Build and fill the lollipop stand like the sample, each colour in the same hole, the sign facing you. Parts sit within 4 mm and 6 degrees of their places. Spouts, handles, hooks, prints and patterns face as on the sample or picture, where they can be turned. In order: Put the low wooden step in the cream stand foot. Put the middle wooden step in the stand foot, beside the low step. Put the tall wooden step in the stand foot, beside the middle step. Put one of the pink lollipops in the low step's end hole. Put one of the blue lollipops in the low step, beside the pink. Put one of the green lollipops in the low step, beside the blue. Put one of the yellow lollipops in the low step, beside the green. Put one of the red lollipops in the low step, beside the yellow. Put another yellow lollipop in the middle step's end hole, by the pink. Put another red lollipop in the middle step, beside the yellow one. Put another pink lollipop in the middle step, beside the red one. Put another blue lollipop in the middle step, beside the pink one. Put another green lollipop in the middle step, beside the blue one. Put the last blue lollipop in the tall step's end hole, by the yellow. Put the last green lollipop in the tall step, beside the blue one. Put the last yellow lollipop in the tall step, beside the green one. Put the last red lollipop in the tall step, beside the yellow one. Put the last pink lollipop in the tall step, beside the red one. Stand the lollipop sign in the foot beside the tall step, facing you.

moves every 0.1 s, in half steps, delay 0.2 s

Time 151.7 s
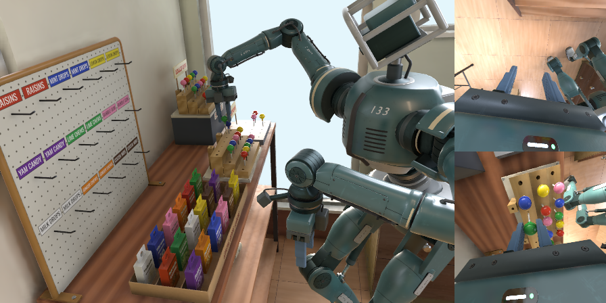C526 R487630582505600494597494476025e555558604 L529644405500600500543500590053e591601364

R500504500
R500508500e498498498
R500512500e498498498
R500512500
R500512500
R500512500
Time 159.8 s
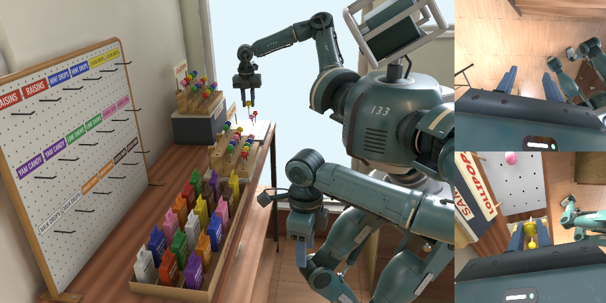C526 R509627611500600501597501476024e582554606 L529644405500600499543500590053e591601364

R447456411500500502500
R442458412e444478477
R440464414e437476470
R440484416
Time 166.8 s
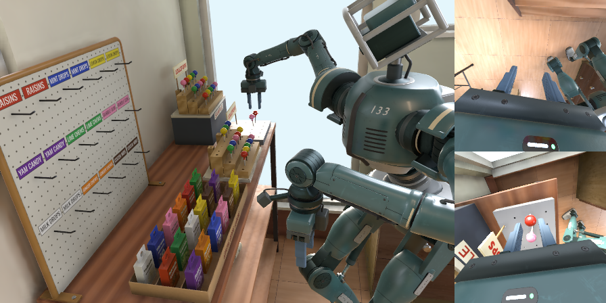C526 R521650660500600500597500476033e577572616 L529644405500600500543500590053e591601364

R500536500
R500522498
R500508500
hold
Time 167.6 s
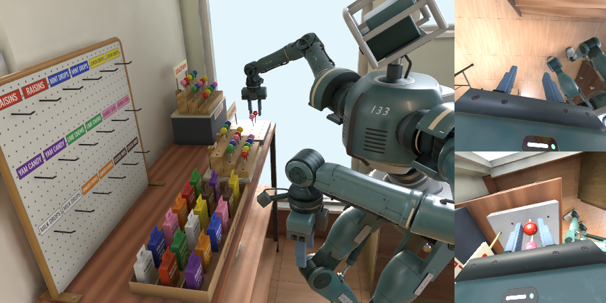C526 R521656660500600500597500476025e576575617 L529644405500600500543500590053e591601364

hold
R500500500500500500496
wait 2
R502478502
R502454502
R502422502
R499404494
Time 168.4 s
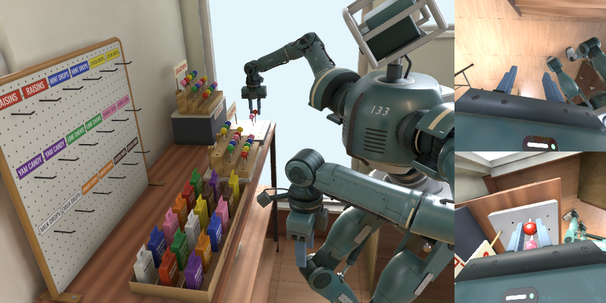C526 R521650660500600500597500476024e577573616 L529644405500600500543500590053e591601364

R489400472
R480410447
R469428424500502498500
R463450407
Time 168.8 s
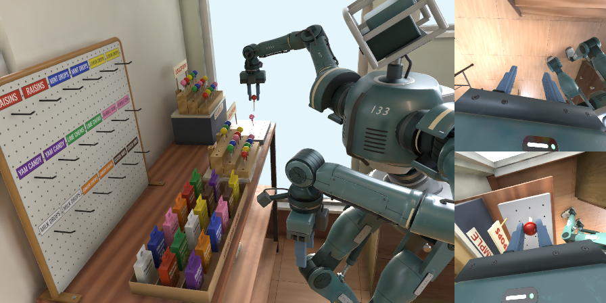C526 R519630653500600501597500476024e580564612 L529644405500600500543500590053e591601364

R458472398
R459484394
R457490392498500498500
R457490394
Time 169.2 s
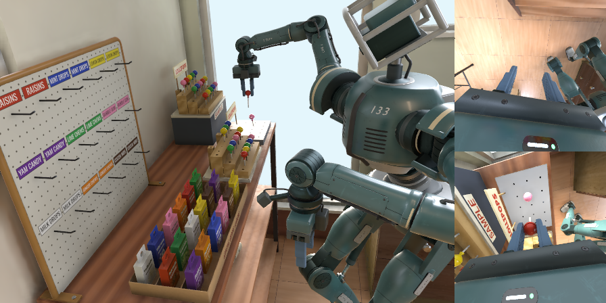C526 R510624631501600501597499476024e580557608 L529644405500600499543500590053e591601364

R457486394
R459480396500500500500e468476478
R459476396e463474475
R457472396e459480477
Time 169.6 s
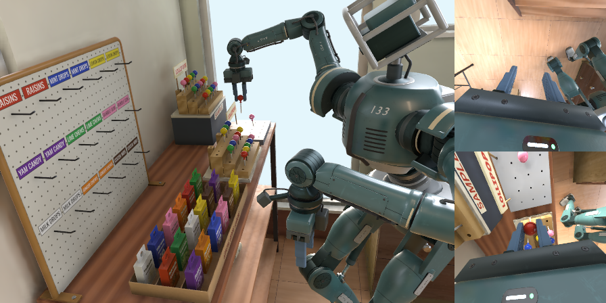C526 R502621611502600501597498476024e574552604 L529644405500600499543500590053e591601364

R457466396498500500500e457496489
R458462400e453498486
R458464402500500498500e448490477
R458472400e442494477
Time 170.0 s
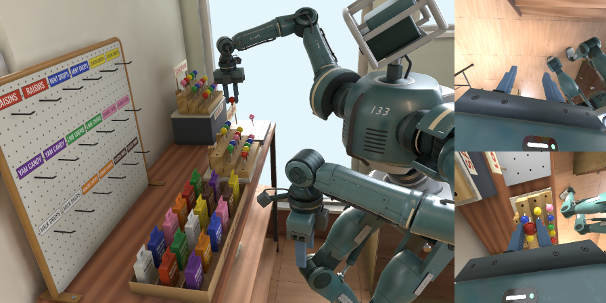C526 R492614587503600501597497476024e565549600 L529644405500600499543500590053e591601364

R458498404e440500476
R462532415e441500471
R471566438
R483586462
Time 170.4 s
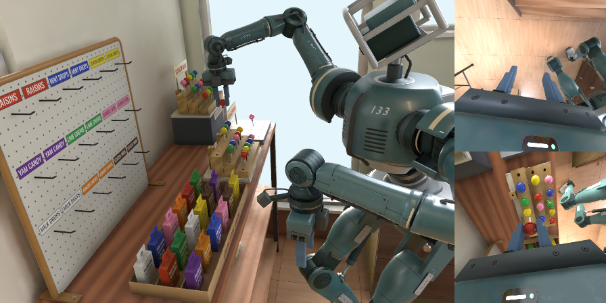C526 R484616567505600502597496476024e552548594 L529644405500600499543500590053e591601364

R492580483
R497556494
R500528498500500500500
R502510500
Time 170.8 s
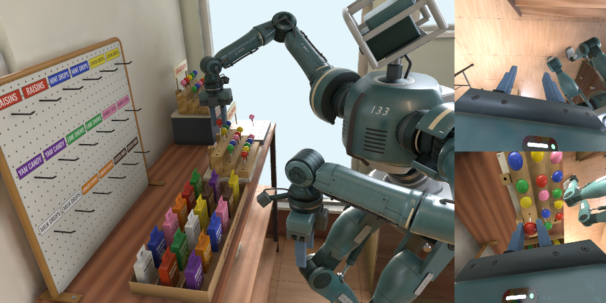C526 R483629564504600501597496476024e545551592 L528644405500600500543500590053e591601364

hold
R500500502
hold
R500504500
R500510500
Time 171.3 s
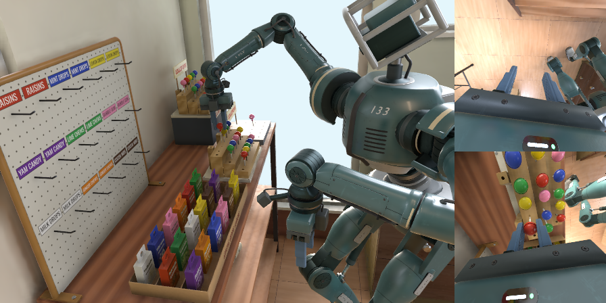C526 R483631564504600502597496476024e545551593 L529644405500600500543500590053e591601364

R500512500
R500512500
R500512500
R500512500
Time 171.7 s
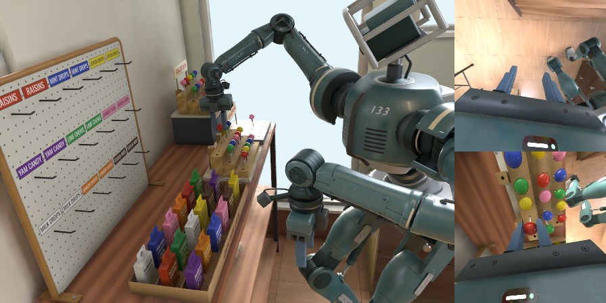C526 R483632564504600502597496476024e544552593 L529644405500600500543500590053e591601364

R500512500
R500510500
R500510500
R500510500
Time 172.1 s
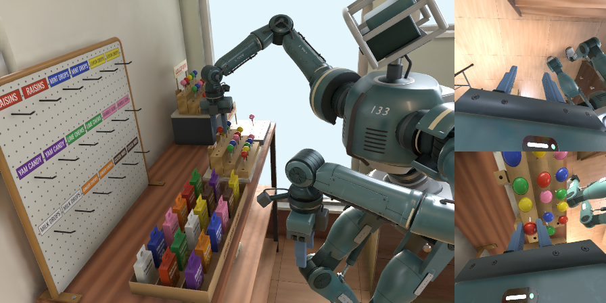C526 R483635564505600502597496476024e543553593 L529644405500600500543500590053e591601364

R502512500
R502510500500500502500
R500510500
R500510500
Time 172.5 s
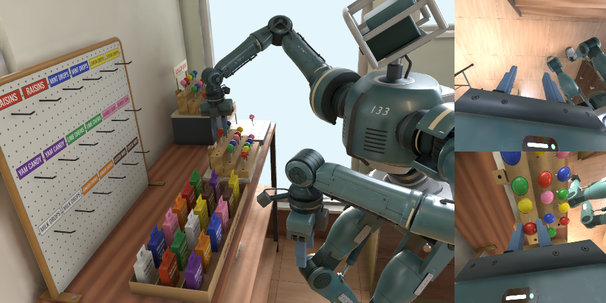C526 R483638564504600502597497476024e543553593 L529644405500600500543500590053e591601364

R500512500
R500510500
R500506500
hold
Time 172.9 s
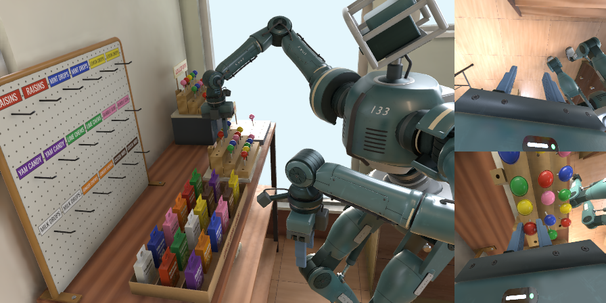C526 R483640564504600501597497476024e542554593 L529644405500600500543500590053e591601364

hold
R500500500500500500510
R500500500500500500509
hold
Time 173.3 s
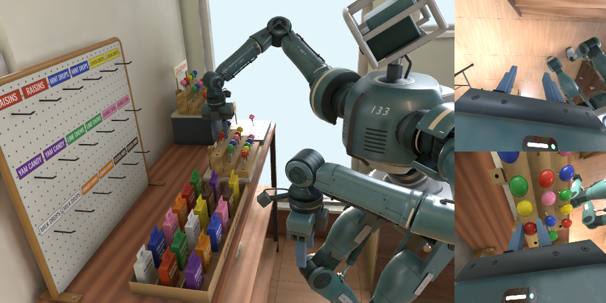C526 R483640564504600501597497476025e542554593 L529644405500600500543500590053e591601364

hold
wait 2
R500480500
R500458502
R503448508
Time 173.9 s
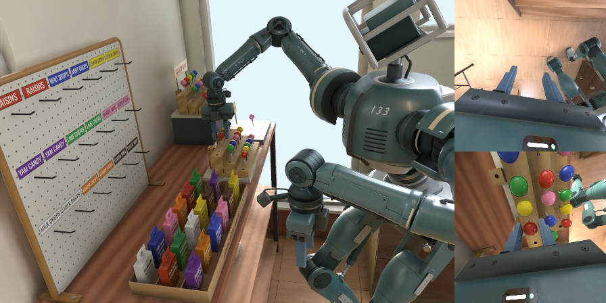C526 R483637564503600501597497476033e543554593 L528644405500600500543500590053e591601364

R511452524
R524464553e547496524
R534478581e562504538
R542492598500500500500e569512543
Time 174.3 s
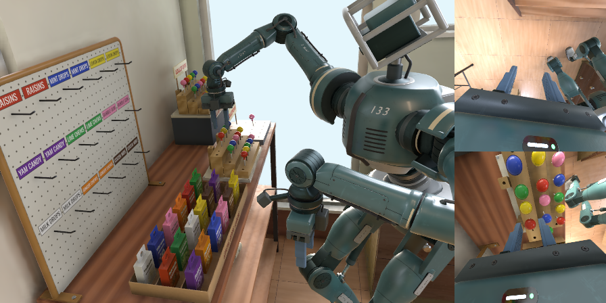C526 R485629569503600501597497476033e550552596 L529644405500600500543500590053e591601364

R544500602e570514539
R545504604500498500500e567512530
R545504604
R545504606500500502500
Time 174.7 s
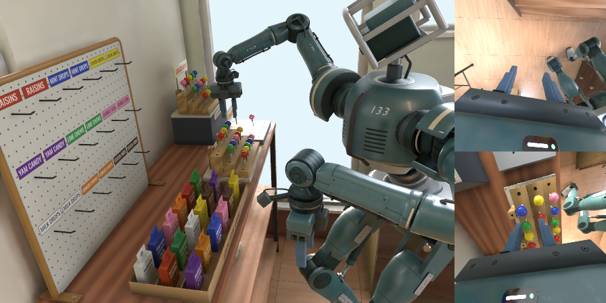C526 R494628590503600501597498476033e564555604 L529644405500600500543500590053e591601364

R545506606
R545506606
R543506604
R543506606502500500500
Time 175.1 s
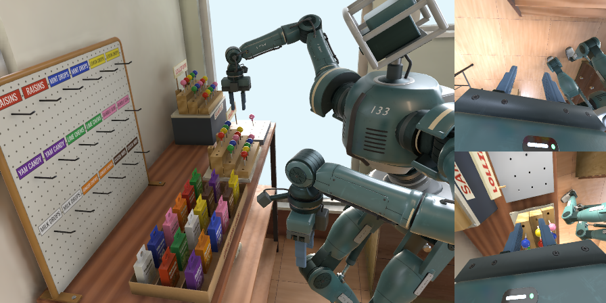C526 R505629615501600500597499476033e575557608 L529644405500600500543500590053e591601364

R543508604
R544520602
R542534596500500500500
R534556583
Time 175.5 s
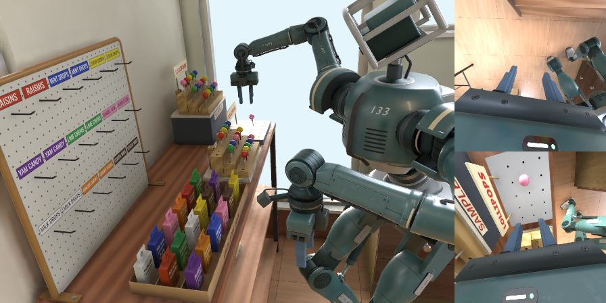C526 R514632637501600500597499476033e581561610 L529644405500600500543500590053e591601364

R525570562
R514566534
R506550515
R502526502
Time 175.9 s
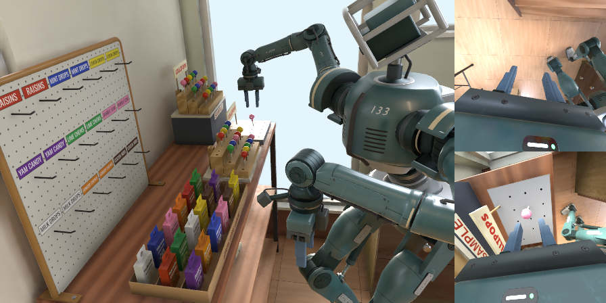C526 R518644648500600499597499476033e581567614 L529644405500600500543500590053e591601364

R500510500
hold
hold
R490516503
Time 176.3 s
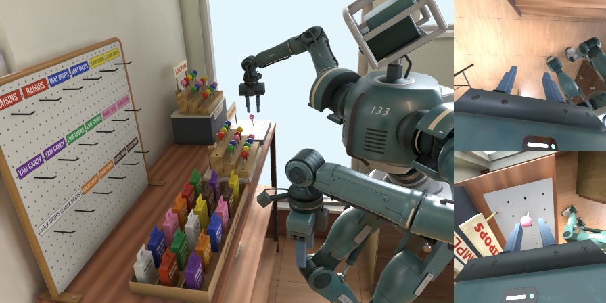C526 R519647648501600500597499476033e580568614 L529644405500600500543500590053e591601364

R483532504500500502500
R485544504
R496540501
R500524500
R500508500
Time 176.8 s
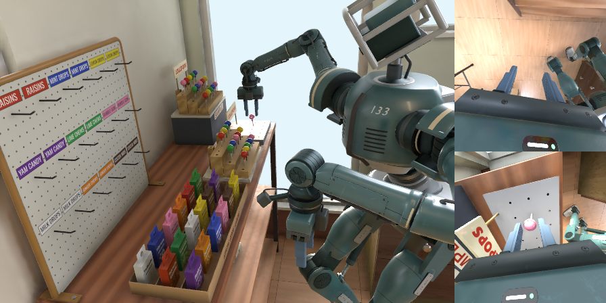C526 R516655649500600500597500476033e577572616 L529644405500600500543500590053e591601364

hold
R500500500500498500489
hold
hold
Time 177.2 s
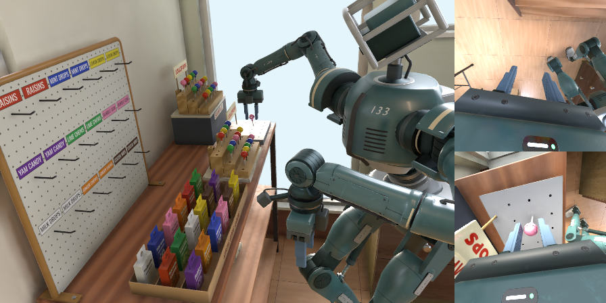C526 R516656649500600500597500476033e576573616 L529644405500600500543500590053e591601364

hold
R500500500500500500496
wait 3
R498480500
R496458498
R493428495
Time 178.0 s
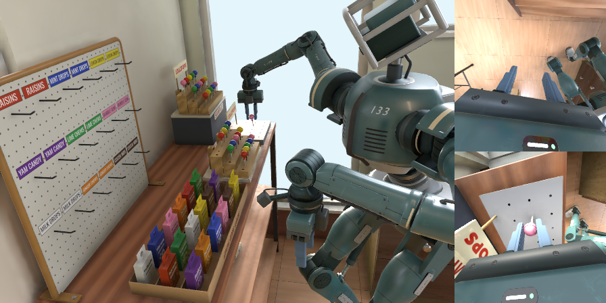C526 R516656649500600500597500477024e577572616 L529644405500600500543500590053e591601364

R492410487500502500500
R486408466
R479418441500500502500
R470434420
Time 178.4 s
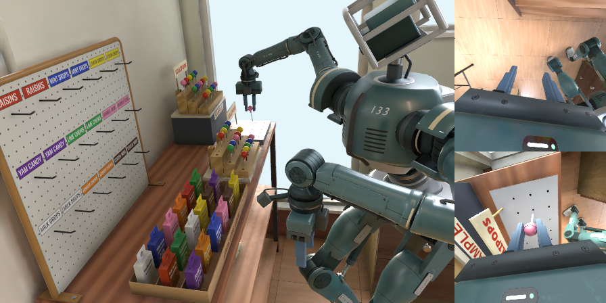C526 R514638646500600500597500476024e579566613 L529644405500600500543500590053e591601364

R467448409502500502500
R466462403
R464468401500500504500
R462472399
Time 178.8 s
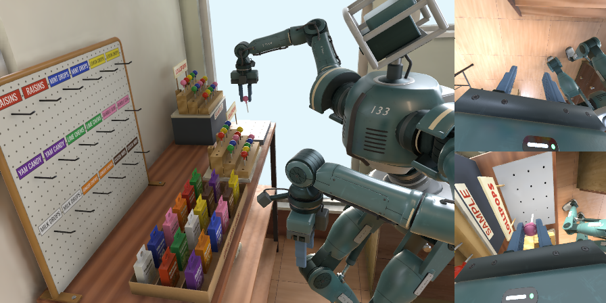C526 R508627630498600502597502476024e580559609 L529644405500600500543500590053e591601364

R462474399500500504500
R464474399500500504500
R462474399500500504500
R462474399500500504500e463476477
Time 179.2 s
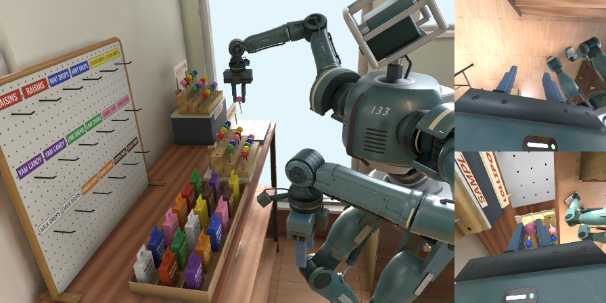C526 R500621606496600502597504477024e576555606 L529644405500600499543500590053e591601364

R462476401e459474473
R462474399500500504500e455474470
R460476398500500504500e450488478
R460478398500500504500e446494479
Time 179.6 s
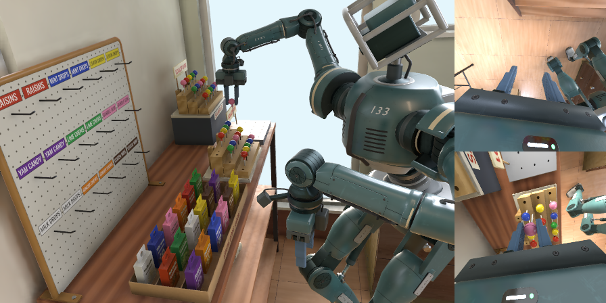C526 R493616587494600502597506477024e567549601 L529644405500600499543500590053e591601364

R460486400500500504500e443492473
R460506402499500506500e437500474
R463532411e437502472
R472562434500500504500e443506473
